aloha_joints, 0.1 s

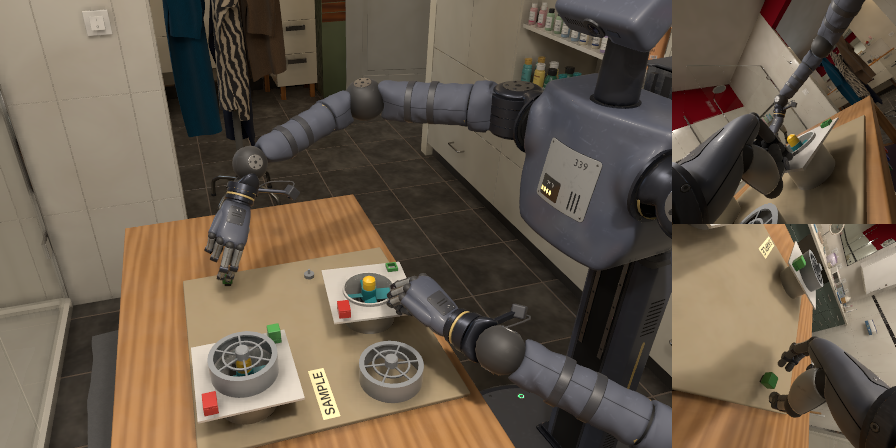R joints 88 47 -103 65 123 -41 -76, 693 -298 55, 35 -11 -93, 33 94 1, 41, tips 15 20 124, 24 75 125, 7 76 125, -10 40 66, -21 39 59. L joints 20 39 -43 119 95 -24 -50, 436 -15 91, 26 -72 -64, -22 60 -77, 0, tips 21 -44 80, 18 -45 124, 6 -44 74, -10 -40 66, -22 -39 60. Torso joints 646. Base. Camera 837 703 757, -31 -79 -52, -93 37 -2
[0.353, 0.688, -0.743, 2.068, 1.658, -0.423, -0.868, 0.00, 0.021, -0.044, 0.080, 0.018, -0.045, 0.124, 0.006, -0.044, 0.074, -0.010, -0.040, 0.066, -0.022, -0.039, 0.060, 1.529, 0.815, -1.792, 1.130, 2.147, -0.709, -1.325, 0.42, 0.015, 0.020, 0.124, 0.024, 0.075, 0.125, 0.007, 0.076, 0.125, -0.010, 0.040, 0.066, -0.021, 0.039, 0.059, 0.646, 0.000, 0.000, 0.000]

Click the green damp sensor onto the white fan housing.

[0.352, 0.688, -0.743, 2.068, 1.659, -0.424, -0.869, 0.00, 0.021, -0.045, 0.080, 0.017, -0.047, 0.124, 0.006, -0.043, 0.075, -0.010, -0.040, 0.066, -0.022, -0.039, 0.060, 1.487, 0.806, -1.775, 1.111, 2.150, -0.692, -1.351, 0.36, 0.015, 0.024, 0.124, 0.024, 0.071, 0.125, 0.007, 0.072, 0.125, -0.010, 0.040, 0.066, -0.021, 0.039, 0.059, 0.646, 0.000, 0.000, 0.000]
